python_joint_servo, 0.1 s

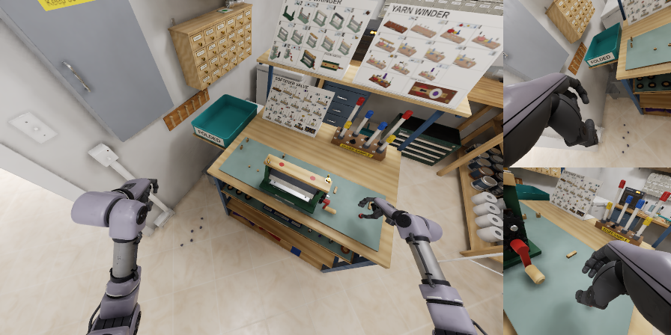R joints 7 43 77 65 -47 -2, 518 -520 95, 12 34 -93, 98 -17 7, 34, tips 15 22 124, 23 71 125, 5 71 126, -11 40 66, -27 38 59. L joints 13 21 126 13 -99 17, 488 357 290, 4 3 -100, -99 -14 -4, 17, tips 16 -24 108, 23 -69 110, 5 -44 74, -11 -40 66, -27 -38 60. Torso joints 649. Base. Head 0 55. Camera 232 0 852, 57 0 -82, 0 -100 0
right.servo_j([0.115, 0.754, 1.348, 1.139, -0.814, -0.036])
right.gripper.move(0.034)
right.move_thumb(0.015, 0.022, 0.124)
right.move_index(0.023, 0.071, 0.125)
right.move_middle(0.005, 0.071, 0.126)
right.move_ring(-0.011, 0.040, 0.066)
right.move_little(-0.027, 0.038, 0.059)
left.servo_j([0.225, 0.366, 2.199, 0.221, -1.731, 0.289])
left.gripper.move(0.017)
left.move_thumb(0.016, -0.024, 0.108)
left.move_index(0.023, -0.069, 0.110)
left.move_middle(0.005, -0.044, 0.074)
left.move_ring(-0.011, -0.040, 0.066)
left.move_little(-0.027, -0.038, 0.060)
torso.move(0.649)
base.move(0.000, 0.000, 0.000)
head.move(0.002, 0.961)

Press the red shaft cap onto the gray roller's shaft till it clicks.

right.servo_j([0.147, 0.738, 1.330, 1.006, -0.869, -0.101])
right.gripper.move(0.035)
left.gripper.move(0.018)
left.move_index(0.023, -0.070, 0.110)
left.move_ring(-0.012, -0.040, 0.065)
